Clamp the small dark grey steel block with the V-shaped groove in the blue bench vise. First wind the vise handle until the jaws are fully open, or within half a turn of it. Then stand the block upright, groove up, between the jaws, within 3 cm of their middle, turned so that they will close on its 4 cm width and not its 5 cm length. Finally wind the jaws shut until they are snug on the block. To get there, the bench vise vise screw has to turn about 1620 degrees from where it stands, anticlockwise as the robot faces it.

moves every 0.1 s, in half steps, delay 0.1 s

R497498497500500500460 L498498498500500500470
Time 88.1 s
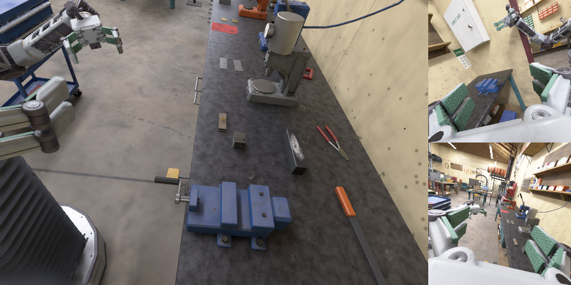C547 R448541302511507599599507488112e392617208 L426584406547506412412514454112e313634453

R499508504499504504460 L508510500
R502524517500510508460 L524530501
R509542526499518514460 L542550503
R514556532498524520479 L560566505500498500500
R514564532497526524500 L571572505502496502500
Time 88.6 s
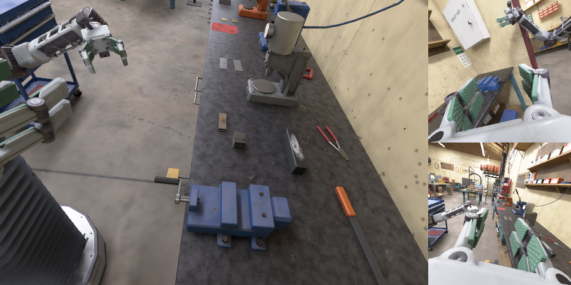C547 R450548306520509598597514479055e390618206 L433592407547506412412514454082e315634453

R514568530497526524500 L577570503503494503500
R517568524497526524500 L582566501503492505500
R518566520497528524500 L586560500503490507500e554482524
R518566518497528524500e488506491 L592552500505486507500
R517568516497526524500e494510501 L597544497506484510500
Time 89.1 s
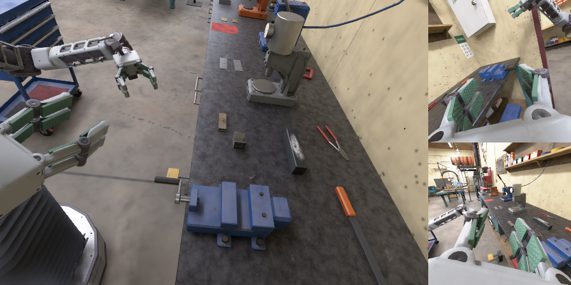C547 R456568314542519588581536453055e383619200 L458612407553510416415511448082e330632458

R517566514497526524500 L598534493506480511500
R518562512497526522500 L596526492507478514500
R516556510498524520500 L588520491507476516500
R514552509498522520500 L580512489507476516500
R512548509498520518500 L574508490507476514500e558460515
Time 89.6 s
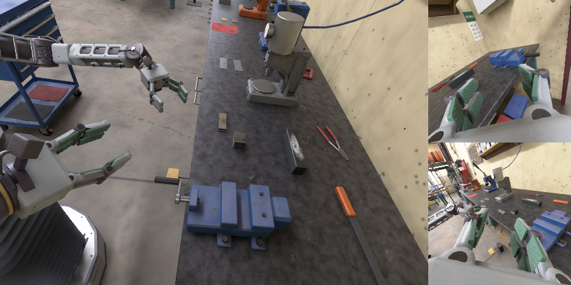C547 R461584317555530578562548438055e382622202 L481620405563521425423504436082e344625463

R512548509499520516500 L570504491507476514500e559480501
R514548511498520518500 L564502489507474514500e560500487
R514550511496520518500 L563500485507474516500e561504483
R514550511496520518500 L563498485507474516500e565494484
R514554511498522520500 L561496485507474516500
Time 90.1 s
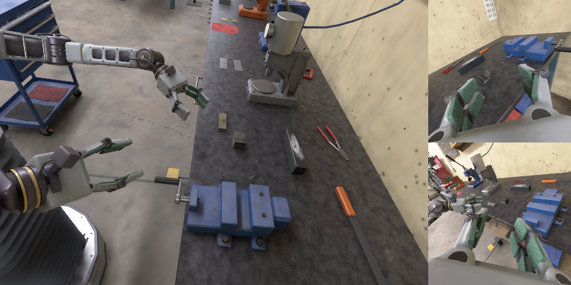C547 R465598321563541566541555427055e385626208 L500622402574534442438498421082e360620463

R515558514497524522500 L561496483508472518500
R515562516497526522500 L563496483508470518500
R515562518497526522500 L563494481508468518500
R515558518498524520500 L560494478508466520500
R513550513498520518500 L558492478508466520500
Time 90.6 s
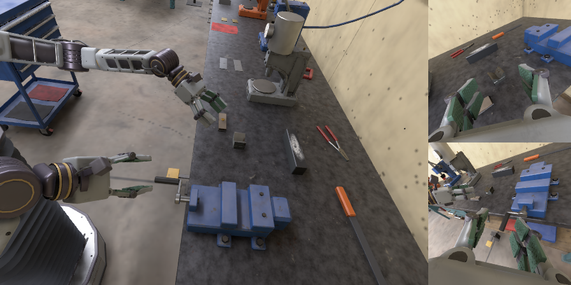C547 R471616326566556549509559420055e390633221 L519623397578553467464496407082e383620451

R508540510497516514500 L556492479510468521500
R503524507498510510500 L552492479508470520500
L545492479508470518500e573472438
R498498498 L536492483507474516500
L527490488506480511500
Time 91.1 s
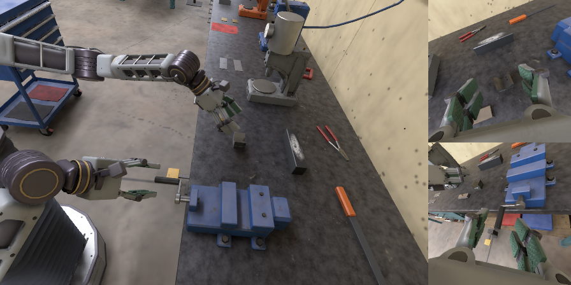C547 R473622328566562543498559419055e391634225 L532623392573568491490499401082e402615436

L517494489505486507500
hold
hold
hold
hold
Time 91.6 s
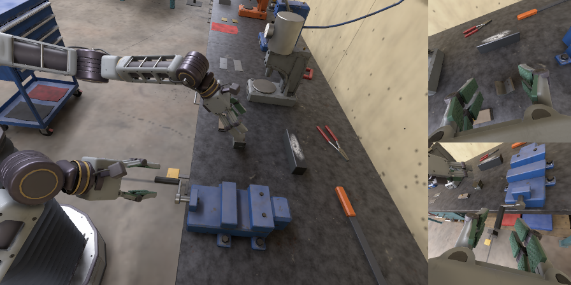C547 R473622328565562543498559419055e391634225 L535623391571571497496500400082e405613431

hold
hold
R497494497 L497494497
L495492497
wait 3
R505508505501498506500 L513520497
